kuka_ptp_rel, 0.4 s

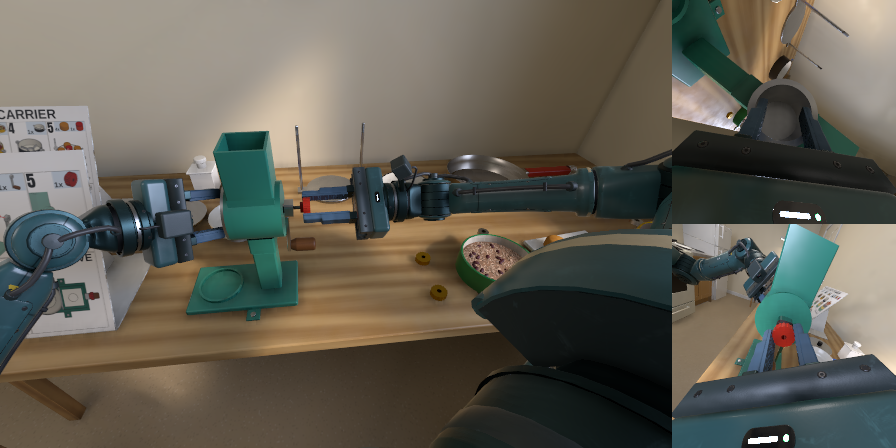R joints 68 88 -90 114 18 38 -157, 438 -246 184, 49 87 1, 73 -42 54, 27. L joints 53 12 -49 93 -103 52 -94, 499 -135 187, 17 -93 -33, 41 -24 88, 45. Torso joints 404. Base. Head -36 39. Camera 99 -50 464, 63 -46 -63, -59 -81 0

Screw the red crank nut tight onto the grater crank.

R: PTP_REL {A1 -0.02, A2 -1.52, A3 0.36, A4 0.14, A5 0.43, A6 -1.68, A7 -0.37}
R: GRIP(0.0)
L: GRIP(48.6)
